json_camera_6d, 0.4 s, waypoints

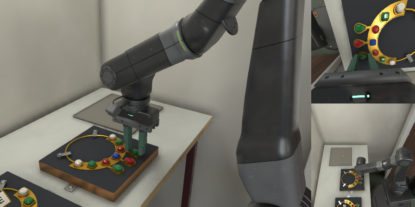R -54 117 782, -5 91 42, -88 -23 41, 30. Base. Camera 1286, 5 -91 -42
{"arm": {"position": [-0.054, 0.117, 0.782], "rotation": [-0.468, 0.348, -0.812, -0.882, -0.235, 0.408], "gripper": 0.030}, "base": [0.000, 0.000, 0.000]}

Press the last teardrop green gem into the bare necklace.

{"arm": {"position": [-0.047, 0.082, 0.759], "rotation": [-0.629, 0.256, -0.734, -0.767, -0.358, 0.532], "gripper": 0.070}, "base": [0.000, 0.000, 0.000]}
